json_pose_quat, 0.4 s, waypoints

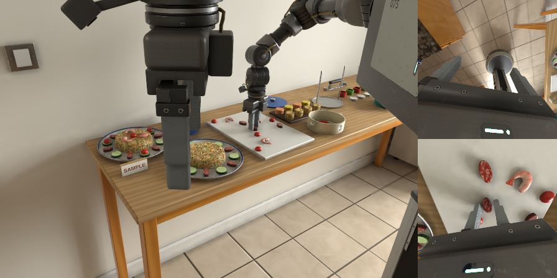R 348 -557 31, 0 -1 -100, -62 -78 0, 29. L 515 369 441, 0 0 -100, 0 -100 0, 110. Camera 477 669 604, 4 -89 -46, -100 -5 1
{"right": {"position": [0.348, -0.557, 0.031], "rotation": [0.002, 0.944, -0.330, 0.002], "gripper": 0.029}, "left": {"position": [0.515, 0.369, 0.441], "rotation": [0.000, 1.000, 0.000, 0.000], "gripper": 0.110}}

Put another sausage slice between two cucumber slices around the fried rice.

{"right": {"position": [0.348, -0.558, 0.026], "gripper": 0.022}, "left": {"position": [0.514, 0.369, 0.441]}}
